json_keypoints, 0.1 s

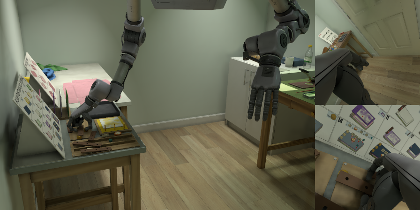R 136 -460 9, 0 4 -100, 46 -89 -4, 19, tips 16 23 109, 23 70 110, 5 44 74, -11 40 66, -27 37 59. L 217 314 266, 0 0 -100, -100 0 0, 96, tips 15 12 123, 26 -105 124, 5 -106 125, -16 -106 122, -40 -102 103. Base. Camera 1147 414 595, -85 -40 -33, -43 90 0
{"right": {"points": [135.9, -464.5, 128.7, 126.7, -442.1, 9.6, 144.6, -476.9, 8.1], "thumb": [15.6, 22.7, 108.7], "index": [23.0, 69.8, 109.8], "middle": [5.0, 44.0, 74.1], "ring": [-11.3, 40.4, 66.2], "little": [-27.0, 37.5, 59.2]}, "left": {"points": [216.9, 313.7, 385.8, 158.9, 313.7, 265.8, 274.9, 313.7, 265.8], "thumb": [15.0, 12.0, 123.1], "index": [25.9, -105.4, 124.4], "middle": [5.0, -106.2, 125.3], "ring": [-16.1, -106.3, 121.7], "little": [-39.7, -102.0, 103.2]}, "base": [0.0, 0.0, 0.000]}

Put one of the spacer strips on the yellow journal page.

{"right": {"points": [136.0, -464.3, 128.9, 127.3, -442.5, 9.7, 144.6, -476.1, 8.3], "thumb": [15.7, 24.7, 108.7], "index": [22.9, 67.9, 109.8], "middle": [5.0, 44.0, 74.2], "ring": [-11.3, 40.4, 66.5], "little": [-27.3, 37.4, 59.5]}, "left": {"points": [216.8, 313.7, 385.8, 158.9, 313.8, 265.8, 274.9, 313.7, 265.8]}, "base": [-0.1, -0.1, 0.000]}
